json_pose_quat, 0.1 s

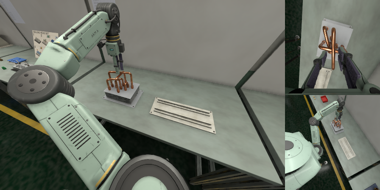R 715 233 213, -1 0 -100, 100 4 -1, 34. Base. Camera 237 13 492, 71 11 -70, 16 -99 0
{"arm": {"position": [0.715, 0.233, 0.213], "rotation": [0.004, -0.692, -0.722, 0.001], "gripper": 0.034}, "base": [0.000, 0.000, 0.000]}

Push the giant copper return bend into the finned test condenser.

{"arm": {"position": [0.697, 0.236, 0.232]}}
